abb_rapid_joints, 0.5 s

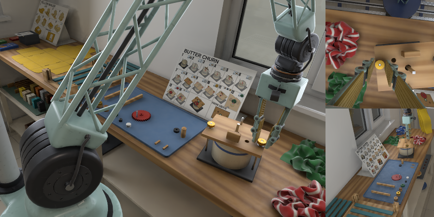R joints 20 30 116 0 34 162, 652 -222 167, -1 0 -100, 3 100 0, 35. Torso joints 167. Base. Camera -148 -395 716, 67 53 -53, 65 -76 7
MoveAbsJ [19.7,30.3,116.2,0.1,34.1,162.1], vmax, fine, tool0;
g_MoveTo 35.1;
Set_torso [166.7];
Set_base [0.0,0.0,0.0];

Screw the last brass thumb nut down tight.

MoveAbsJ [19.5,30.1,116.2,-0.5,34.1,118.7], vmax, fine, tool0;
Set_base [0.0,-0.1,0.0];
